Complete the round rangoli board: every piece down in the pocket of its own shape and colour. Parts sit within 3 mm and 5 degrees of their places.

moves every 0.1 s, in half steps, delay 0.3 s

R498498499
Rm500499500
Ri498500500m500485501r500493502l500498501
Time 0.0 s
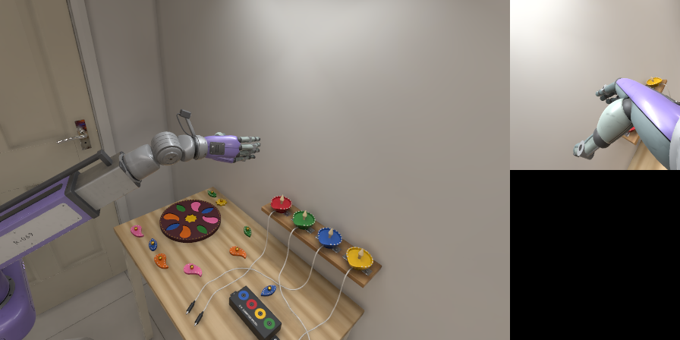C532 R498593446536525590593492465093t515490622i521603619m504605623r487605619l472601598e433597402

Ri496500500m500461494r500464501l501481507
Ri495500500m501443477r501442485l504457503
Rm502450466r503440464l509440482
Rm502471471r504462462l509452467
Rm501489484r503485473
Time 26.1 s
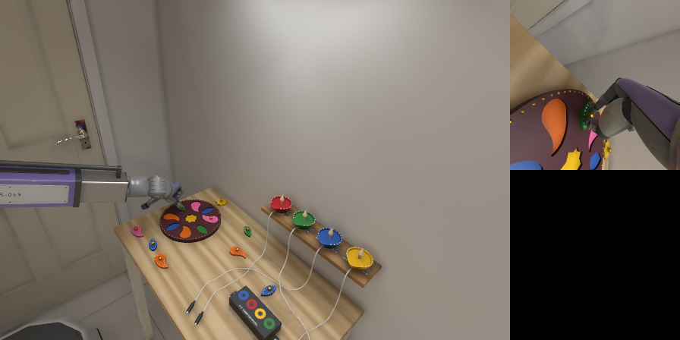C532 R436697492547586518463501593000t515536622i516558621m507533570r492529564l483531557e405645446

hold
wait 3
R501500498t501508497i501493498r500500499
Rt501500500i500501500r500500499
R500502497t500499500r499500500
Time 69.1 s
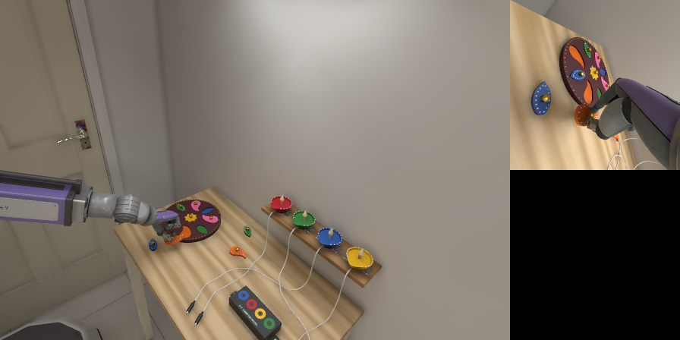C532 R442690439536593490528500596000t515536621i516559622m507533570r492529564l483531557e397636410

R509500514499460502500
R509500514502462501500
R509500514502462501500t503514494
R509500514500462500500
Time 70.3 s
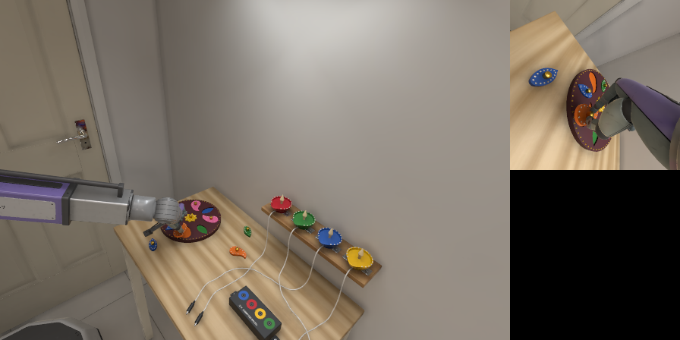C532 R447691450531593520446500584000t516537621i516559622m507533570r492529564l483531557e427637414

R508506516500464500500
R506508512500466500500
R505510506500472500500
R503514502500482500500
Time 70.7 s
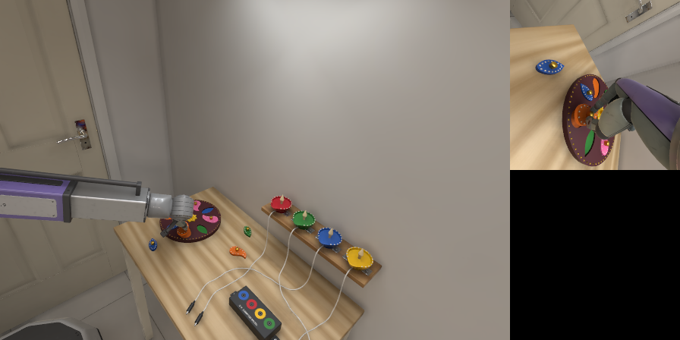C532 R449692454525593528425500566000t516537621i516559622m507533570r492529564l483531557e437639419

R502516501499490502500
R500510500
hold
hold
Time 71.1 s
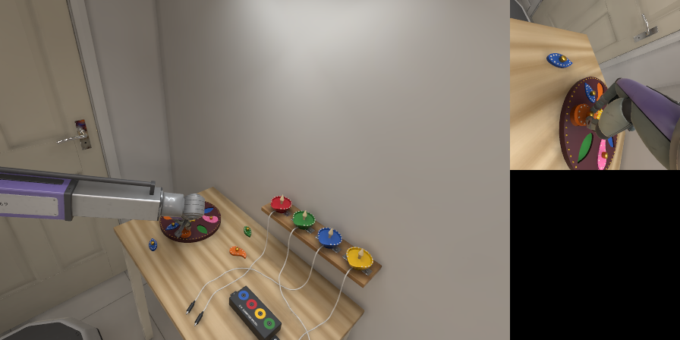C532 R450695455520593532415500552000t516537621i516559622m507533570r492529564l483531557e442641422

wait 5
R498500499501498498500
R497504498501496498500
hold
R498504499
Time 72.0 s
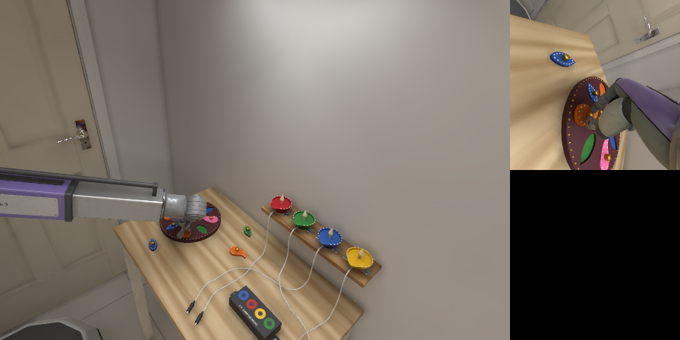C532 R450696455519593532414500551000t516537621i516559622m507533570r492529564l483531557e442642422

R500504500
R502504501
R500504500
R500504500
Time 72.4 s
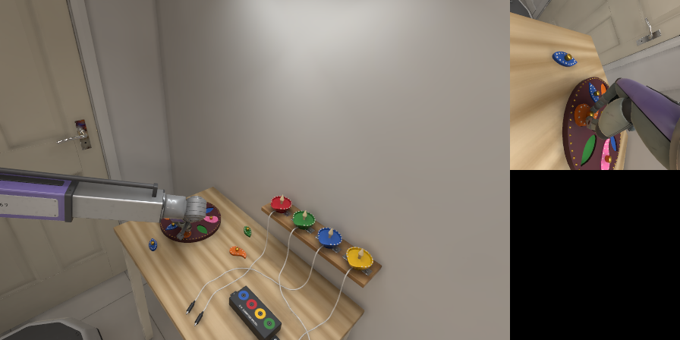C532 R450697455519593532413500550000t516537621i516559622m507533570r492529564l483531557e442643422

R498502499
hold
hold
hold
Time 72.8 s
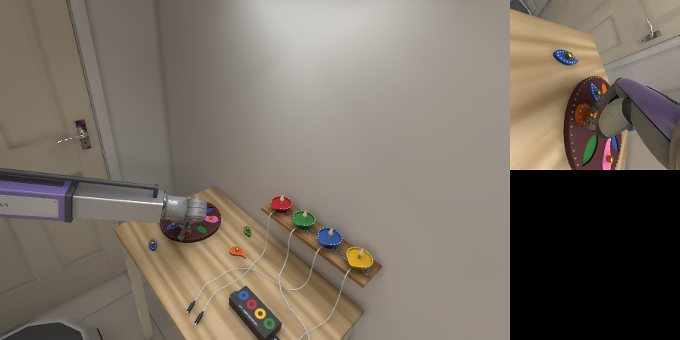C532 R450698455519593532413500550000t515537621i516559622m507533570r492529564l483531557e442644422

hold
R500498500
hold
R500498500
R500498500
R500500500
R500502500
hold
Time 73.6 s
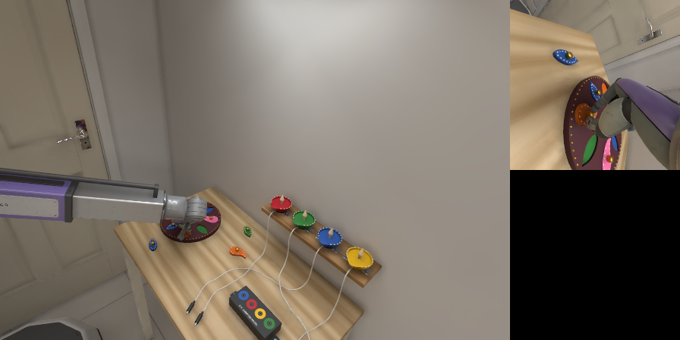C532 R450698456519593532413500550000t516537621i516559622m507533570r492529564l483531557e443644423

hold
hold
hold
hold
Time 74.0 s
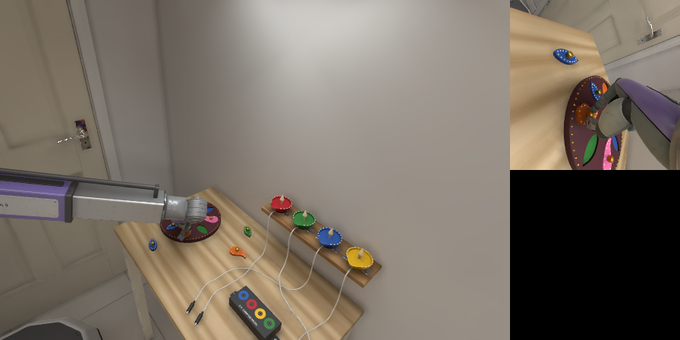C532 R450698456519593532413500550000t516537621i516559622m507533570r492529564l483531557e443644423

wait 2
Rt501507498i501493498r500500499
R500500500t499500500i500499500r500500499l499500500
R500502500t500499500i500501500r499500500l499500500
Rr499500500l501500500
Rt500499500i500501500r500500501l501500500
R498498499t500498500r501500500
R498492499t500494500i499504501m500500501r500500501l500500501
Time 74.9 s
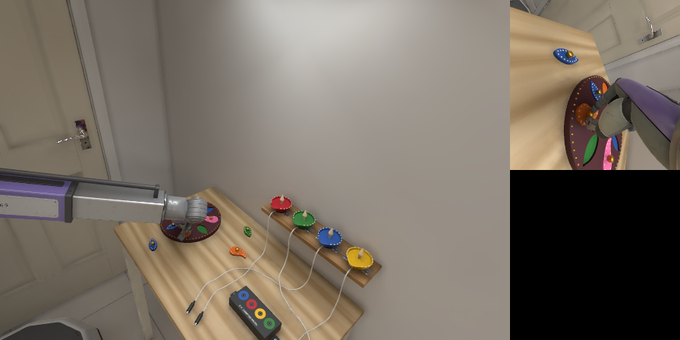C532 R450698456519593532413500550000t515536621i516561622m507533570r492529564l482531556e443644423

R498484499t500489500i499508501m500502505r500500505l500499505
R491472496500502500500t500488501i499511501m500501510r499501510l500501509
R478464486500506500500t500490501i500509501m500500509l500500506
R449472467500514500500i500506500m499502509r499501506l501500506
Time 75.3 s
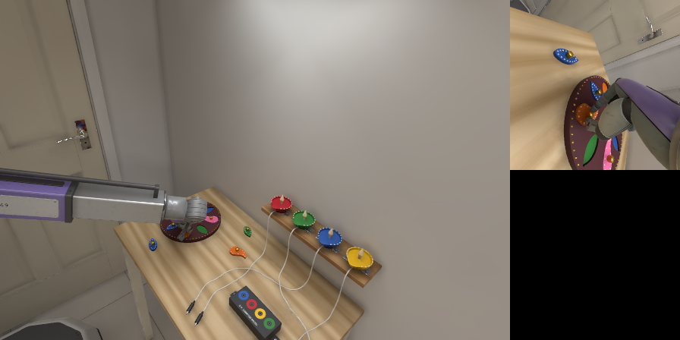C532 R450697456519593532413500550002t515532621i516564622m507533571r492529565l482531557e443643423

R421484452502522501500m499502507r500502504l500501506
R409494445502524501500m499502504r500501503l500502506
R408498442500524500500m500501503r500501502
R421502449500522500500
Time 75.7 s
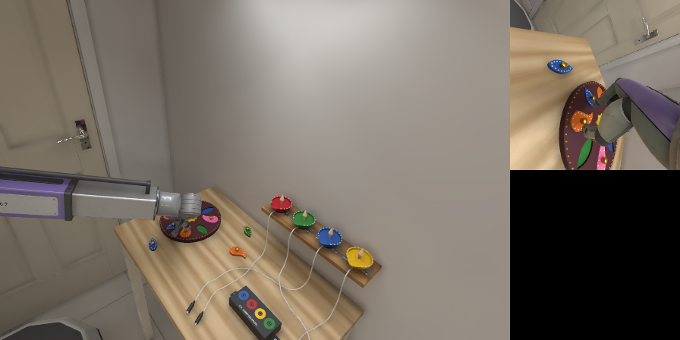C532 R443692451521593531417500556019t515521622i515574623m507535582r491530575l483531566e430638416

R431504459500518500500
R453510473499512502500l500500501
R475512484499506502500
R490508493
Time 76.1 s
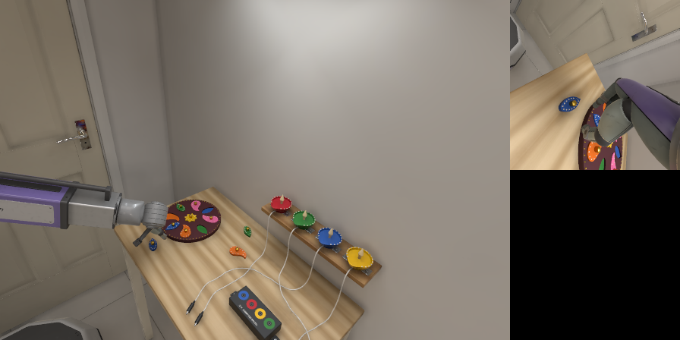C532 R425692440527592527428500569021t515520622i515575623m506536586r492531578l482532570e408638405

R497502498500502500500
hold
hold
hold
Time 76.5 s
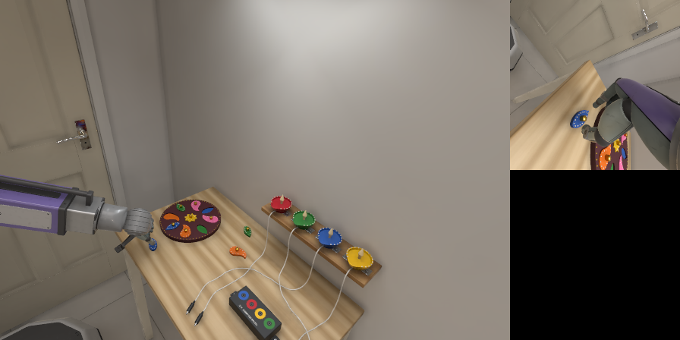C532 R420694437527593526431500573021t515520622i515575623m506536586r491531578l482532570e404639403

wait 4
R505512504t500501500i500496500
R508526509t500505500i501489499
R508530509t500508500i501489499
R505524506t499510500
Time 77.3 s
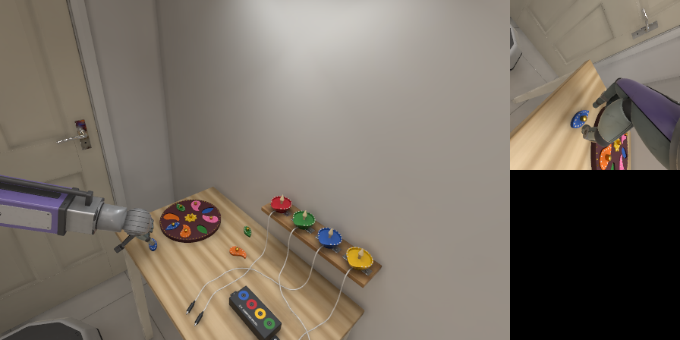C532 R420694437527593526432500573021t515520622i515575623m506536586r491531578l482532570e405640403

R505516504t499511500i500494499
R503510502t500503499i499501500
Rt501503498i500498499m500500499r500499498l501500499
Rt500501500i499505501m500501500r500500499l500500501
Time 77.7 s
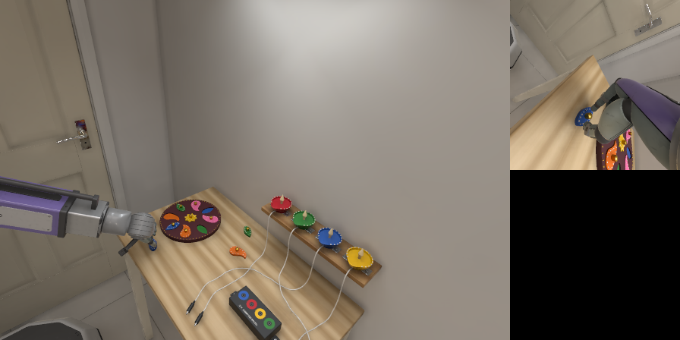C532 R422700439527593526432500573006t515529622i516563622m506536586r491531578l482532570e407644404

Rt500503501i500501501l500500501
Ri500497500m500500501
Rt501500500i500501500
Rt501508498i501495499m500499499r500499499l501500499
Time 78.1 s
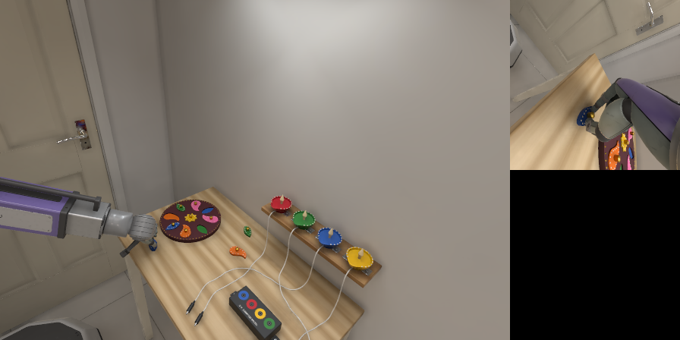C532 R422701439527593526432500573002t515533621i515564622m506536586r492531578l482532570e407645405

Rt502514495i502489497m500498496r500499496l501499497
Rt502516494i502485496m500498496l502499496
Rt501511496i501489497m500498496r500499496l502499496
Rt501511496m500498496r500499496l502500496
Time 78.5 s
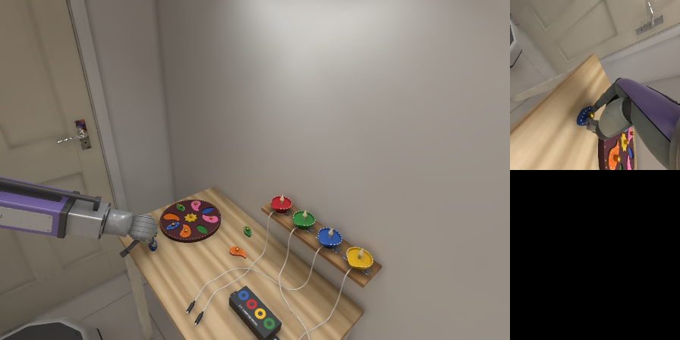C532 R422701439527593526432500573000t515537621i516562622m506536586r492531578l482532570e407645405

Ri502489497m500498496r500499496l501500496
Rt501512495i502488497m500499496r500499496l501499496
Rm500499496r500499496l501499496
Rm501499496r500499496
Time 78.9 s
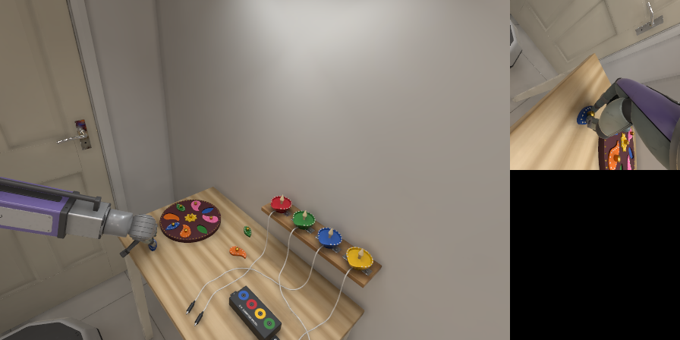C532 R422701439527593526432500573000t515538621i516561622m506533580r492530572l483531563e407645405

Rm501499496r500499496l500500498
R500496500t502513495i502487496m500499496r500499496
R502478501500504500500m500499496r500500496l500501499
R504458508500512500500
R518452526500524500500m500500497r500500497l500501499
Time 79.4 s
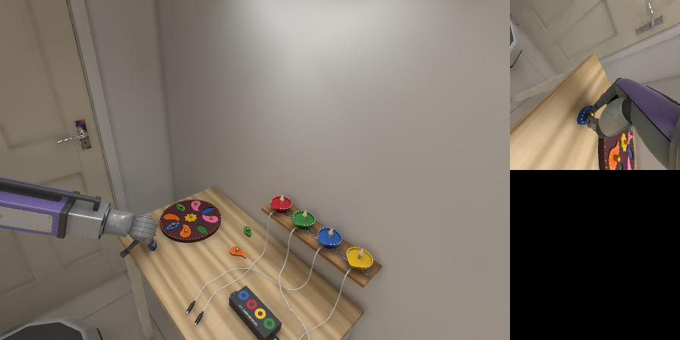C532 R422701439527593526432500573000t515538621i516561622m507532576r492528568l483530559e407645405

R534458545500534500500
R547474557500538500500
R551486563501538498500m500501498r500501498
R551494565501540498500
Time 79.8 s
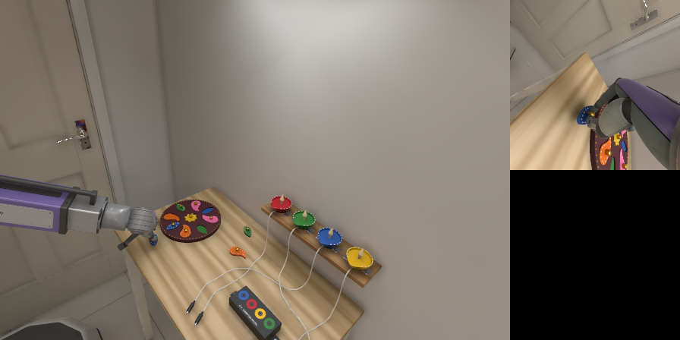C532 R425693443530593522441500581000t515538621i516561622m507532572r492528565l483531557e406637408

R551498565501540498500
R551498565501540498500
R550498564501540498500
R550498564501540498500
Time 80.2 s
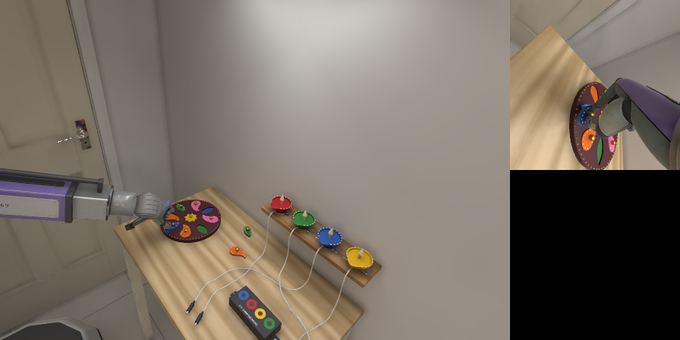C532 R436690456535593512466500594000t515538621i516561622m507533570r492529564l483531557e408636419

R551500565501540498500
R554500565501540498500
R552500564501540498500
R552500564501540498500
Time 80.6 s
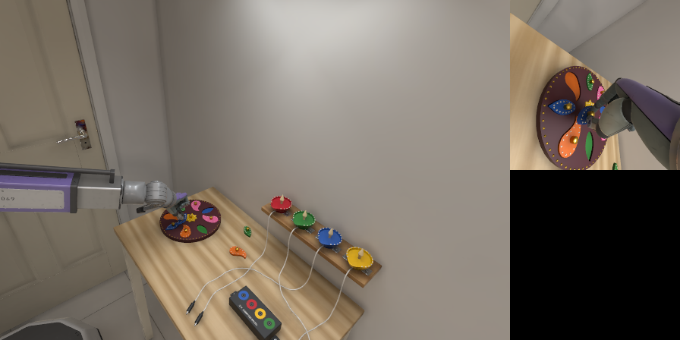C532 R447690469537593502494501600000t515539621i516561622m507533570r492529564l483531557e412636433

R550504564501538498500
R546510556501534498500
R538514546500530497500
R524520528500520497500
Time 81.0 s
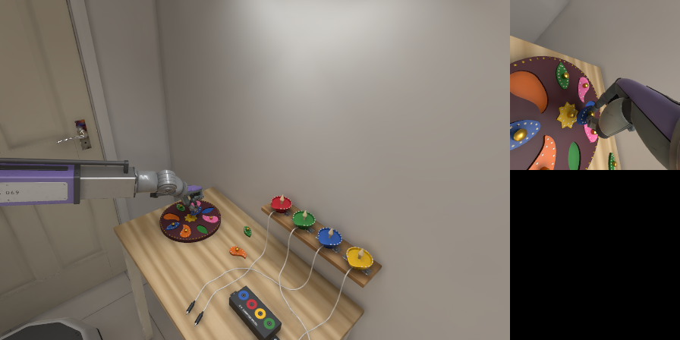C532 R458690482536593491523500597000t515539621i516561622m507533570r492529564l483531557e416637449

R509524512501510498500
R502516501
hold
hold
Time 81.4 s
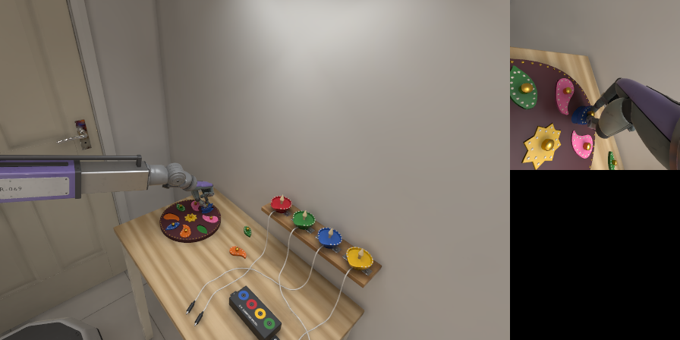C532 R465694490534593485540500592000t515539621i516561622m507533570r492529564l483531557e419641458

hold
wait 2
R497500498500502500500
R497502498
R497502498
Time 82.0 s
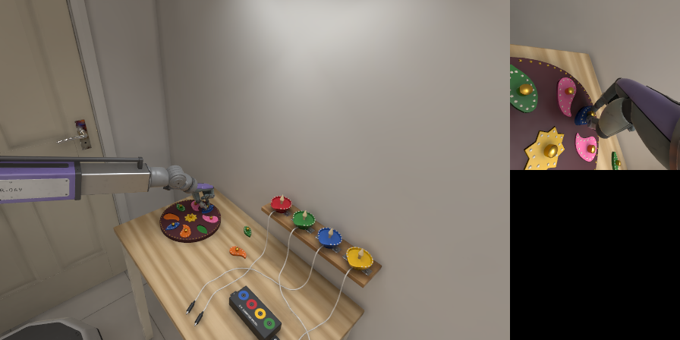C532 R465696490534593485541500591000t515539621i516561622m507533570r492529564l483531557e419642458

R498504499
R500504497
R501504498
R501502498
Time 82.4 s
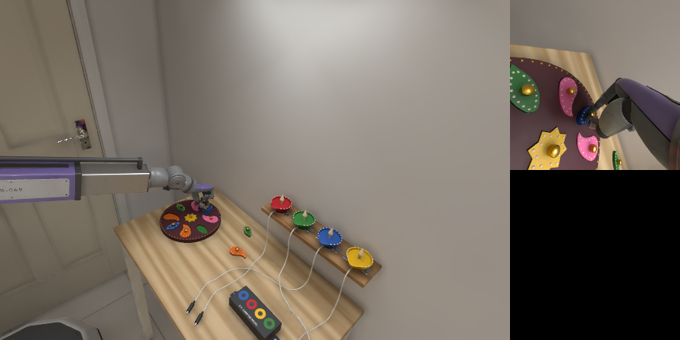C532 R465697490534593485542500591000t515539621i516561622m507533570r492529564l483531557e418643458

R498502499
R498502499
hold
hold
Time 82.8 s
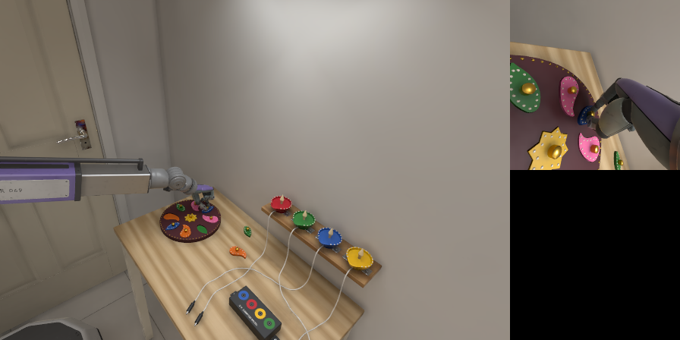C532 R465698490534593485542500591000t515539621i516561622m507533570r492529564l483531557e419643458

R500498497
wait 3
R498500499t501506498i501493499
Rt499500500i500499500r499500500
R498500499t500499500i500501500r500500499
R500500497r501500500
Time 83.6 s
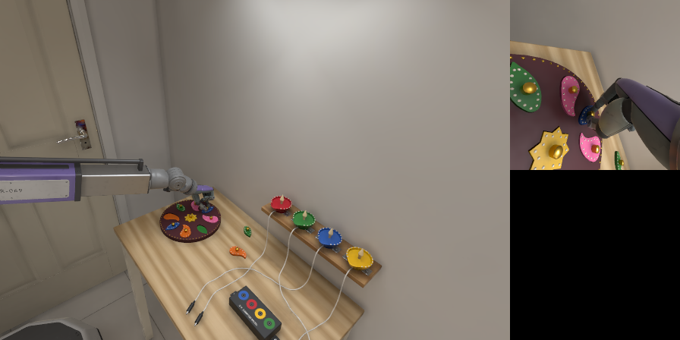C532 R465698490534593485542500591000t515538621i516561622m507533570r492529564l483531557e419644458

Rt500499500i500501500r501500500
R500498497i500501500
R498492499t501494500i500505500m500500501r499500500
R501484498t501484500i500513500m500500503r499501507l500500502
R509470494t500484500i499514500m500502510r499500506l500500509
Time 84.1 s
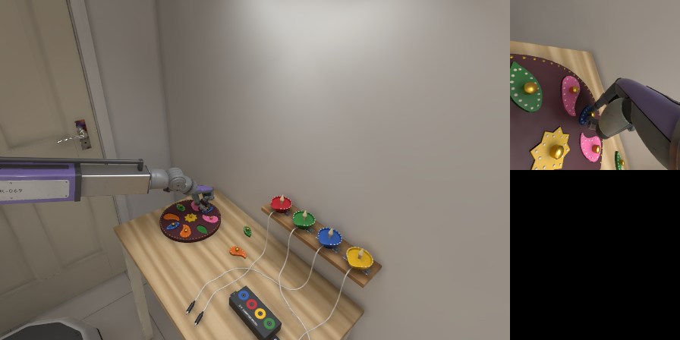C532 R465698490534593485542500591000t515537621i516563622m507533570r493529564l483531557e419644458

R522462487501498498500t500489500i499509500m500501507l500500506
R550470470500496497500m499502511r499501504l500501506
R577484453498496496500i500499500m499502508r499501503
R593494445498496496500t500500501m499502507r499501503
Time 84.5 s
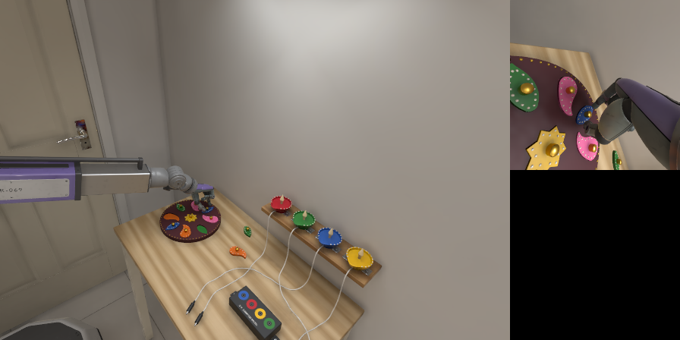C532 R466694490534593485542500591017t515522621i516576623m507533576r492529570l483531562e420640457

R596496444498494496500i500498501r500501503l500501502
R594498443498494496500m500501502r500501503l500501502
R590500445498494496500r500501503l500501502
R581504451498494496500l500500504
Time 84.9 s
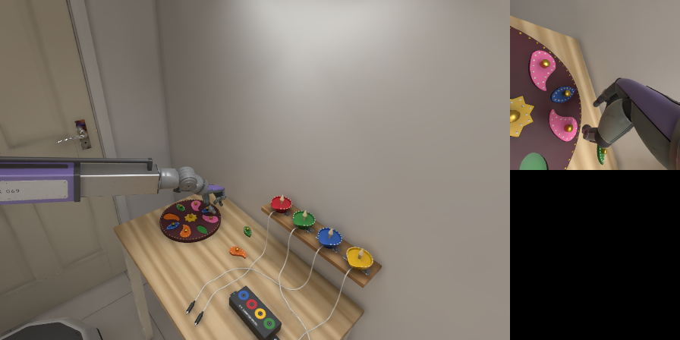C532 R483691480537592485539500592021t515520622i515577623m506535585r491530574l482531565e437639449

R570506460l500500504
R549508471500498497500l500500502
R528508483l500500501
R512506491
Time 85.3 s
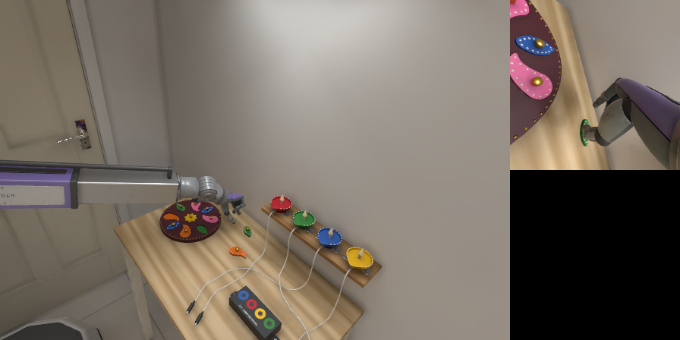C532 R501692469539591485534500594021t515520622i515575623m506536587r491531578l482532569e454640440

hold
hold
hold
hold
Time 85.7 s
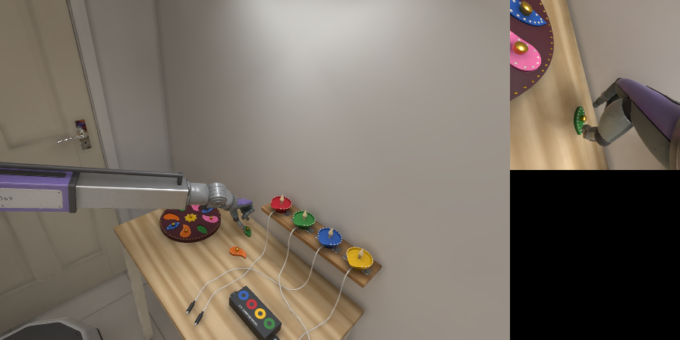C532 R507694466540590485534500594021t515520622i515575623m506536587r491532578l482532570e457642438

hold
R497496500
hold
hold
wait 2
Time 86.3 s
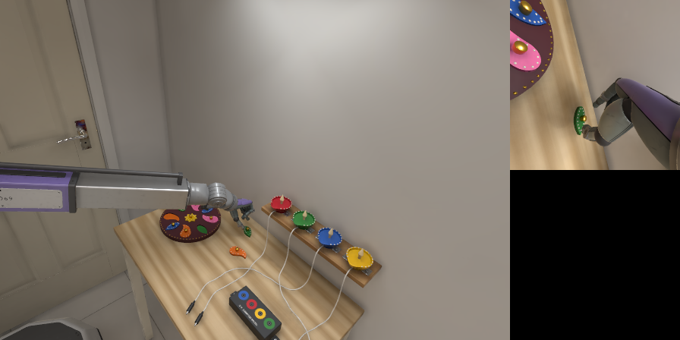C532 R507694466540590485534500594021t515520622i515575623m506536587r491532578l482532570e457642439

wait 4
R504510495t500501500i500494500
R509524494t500505500i500488499
R512528494t500508500
R511522496t500511500i501493499
R505514496t500511500
R502508497t500507500i500499500
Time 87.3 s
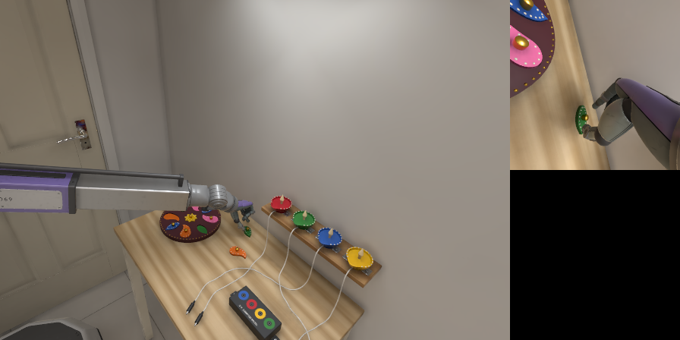C532 R508697466540590485534500594014t515523622i515567623m506536587r491532578l482532570e459645438

Rt500505500i500497500
Rt500501499i499504500
Rt501508497i501496499m500500498r500499498l501500499
Rt501513496i501490498m500498496r500499496l501499496
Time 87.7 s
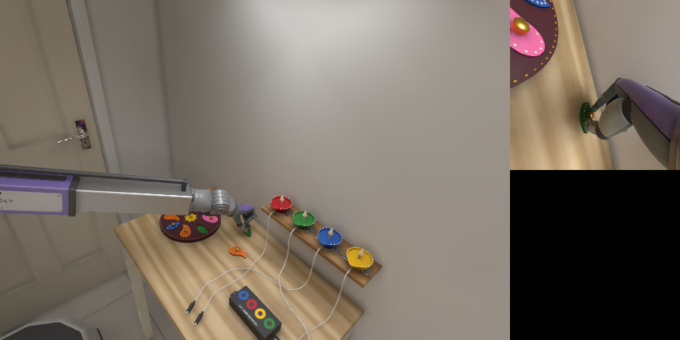C532 R510701465540590485534500594000t515534622i516563622m506536587r491532578l482532570e460648438

R498498499t501513496i502488497m500498496l502499496
Rm500498496r500499496l502499496
Rt501512496i502488497m501498496r500499496l502500496
Rm501498496r500499496l501499496
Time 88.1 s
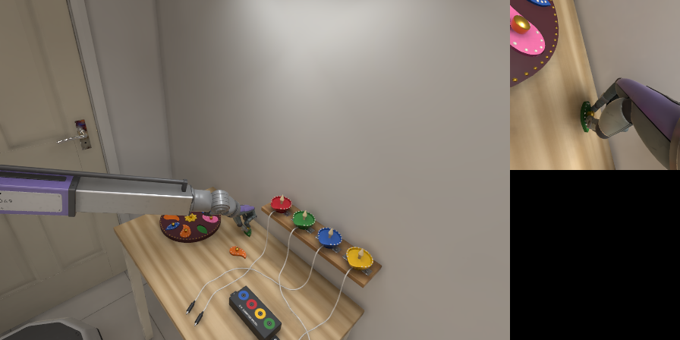C532 R510701465540590485534500594000t515539621i516562622m506535584r491531576l482531567e460648438

R498494499m500499496r500499496l501499496
R497478500500498500500t501513495i502487497m500499496r500499496l500500497
R491462498500494500500m500499496r500499496l500500498
R464452495500488500500m500499496r500499496l500500498
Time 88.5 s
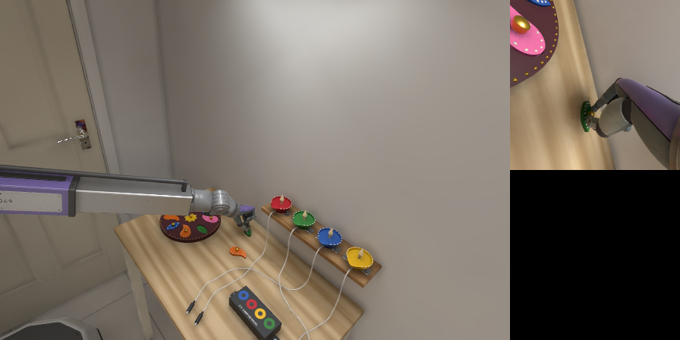C532 R510701465540590485534500594000t515539622i516562622m507534581r492530572l484530562e460647438

R434454491501480498500t502514494m500499496r500499496l500501498
R411468489501476498500t502515494m500499496r500500496
R404484489500476500500i501487497m500499496l500501499
R400494488499476502500t503515494m500500496r500500497
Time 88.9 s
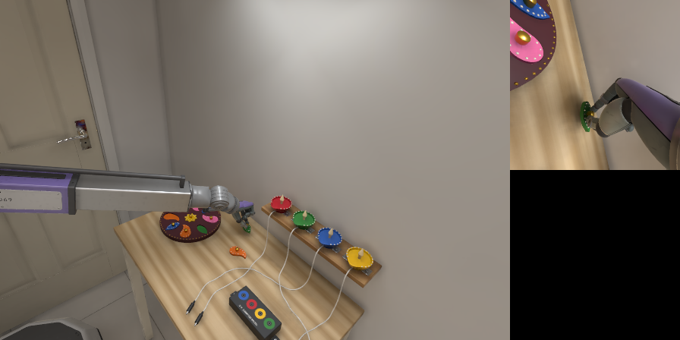C532 R505693465541590488528500596000t515539622i517561622m507533576r492528568l484530559e454640435

R400498488500476503500
R400502488502476501500
R407506488502478501500
R420512490499480502500
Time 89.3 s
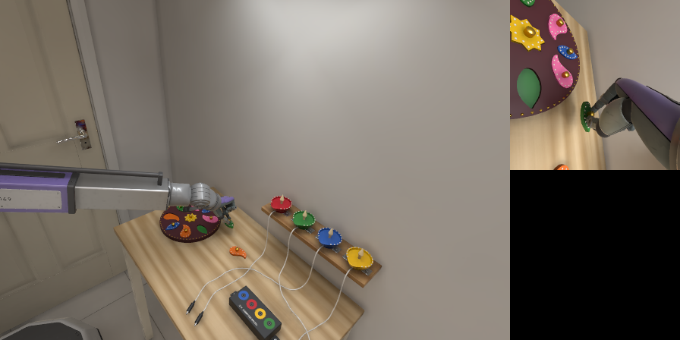C532 R485690463543590495511500599000t515539622i516561622m507532571r492528565l483531557e438638429

R439518492499484502500
R465522494502490501500
R488522496
R498514499499498502500
